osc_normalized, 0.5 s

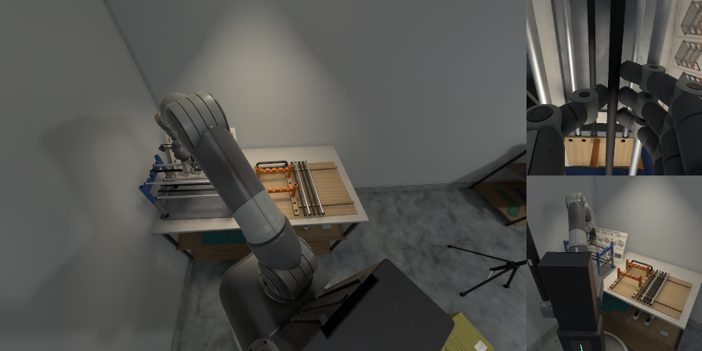R 694 65 263, 0 0 -100, 85 -53 0, 7, tips 0 -17 175, 30 14 177, 0 14 178, -30 14 178. Base. Head -35 50. Camera 3 113 920, 52 -36 -77, -57 -82 0

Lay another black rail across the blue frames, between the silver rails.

[0.000, 0.000, 0.000, 0.000, 0.000, 0.000, 0.82, 0.000, -0.074, 0.023, 0.000, 0.047, 0.010, 0.000, 0.057, 0.015, 0.000, 0.048, 0.013, 0.000, 0.000, 0.000, 0.000, 0.000]
